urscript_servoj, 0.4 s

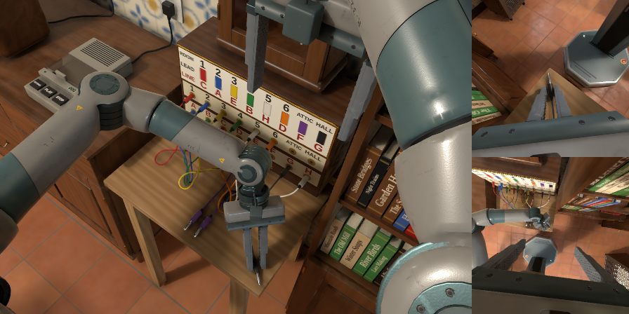R joints 143 13 -104 66 -42 110 -127, 529 -61 549, 0 0 -100, 6 -100 0, 128. L joints 88 21 -100 96 -70 65 -62, 523 -42 17, -29 -35 -89, -77 64 0, 20. Torso joints 523. Base. Camera 183 -230 917, 48 37 -79, 64 -77 3
servoj([2.4948, 0.2229, -1.8087, 1.1553, -0.7354, 1.9196, -2.2240]) # right
rq_move(0) # right
servoj([1.5292, 0.3582, -1.7509, 1.6718, -1.2151, 1.1275, -1.0774]) # left
rq_move(216) # left
set_torso([0.523])
set_base([0.000, 0.000, 0.0000])

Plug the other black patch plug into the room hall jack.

servoj([2.4943, 0.2225, -1.8089, 1.1543, -0.7357, 1.9199, -2.2247]) # right
servoj([1.5261, 0.3590, -1.7514, 1.6702, -1.2164, 1.1266, -1.0802]) # left
rq_move(254) # left
